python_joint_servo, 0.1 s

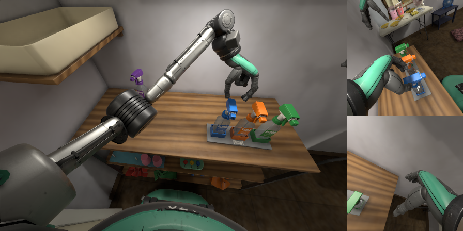R joints 68 88 -39 97 80 -77 18, 490 -499 351, 0 0 -100, 99 -17 0, 96, tips 15 -12 123, 21 106 124, 4 106 125, -13 107 122, -28 104 102. L joints 71 -14 -37 60 68 -96 -29, 457 -177 265, -27 -1 -96, 2 100 -1, 42, tips 15 -18 124, 24 -75 126, 6 -75 125, -10 -40 66, -21 -39 59. Torso joints 257. Base. Camera 127 8 544, 62 8 -78, 11 -99 -1
right.servo_j([1.184, 1.529, -0.686, 1.686, 1.398, -1.345, 0.310])
right.gripper.move(0.096)
right.move_thumb(0.015, -0.012, 0.123)
right.move_index(0.021, 0.106, 0.124)
right.move_middle(0.004, 0.106, 0.125)
right.move_ring(-0.013, 0.107, 0.122)
right.move_little(-0.028, 0.104, 0.102)
left.servo_j([1.231, -0.241, -0.653, 1.055, 1.186, -1.683, -0.512])
left.gripper.move(0.042)
left.move_thumb(0.015, -0.018, 0.124)
left.move_index(0.024, -0.075, 0.126)
left.move_middle(0.006, -0.075, 0.125)
left.move_ring(-0.010, -0.040, 0.066)
left.move_little(-0.021, -0.039, 0.059)
torso.move(0.257)
base.move(0.000, 0.000, 0.000)

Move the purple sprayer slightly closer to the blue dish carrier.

right.servo_j([1.183, 1.530, -0.688, 1.688, 1.397, -1.343, 0.311])
left.servo_j([1.221, -0.132, -0.704, 1.183, 1.258, -1.597, -0.305])
left.move_index(0.024, -0.076, 0.126)
left.move_ring(-0.010, -0.041, 0.066)
left.move_little(-0.022, -0.039, 0.059)
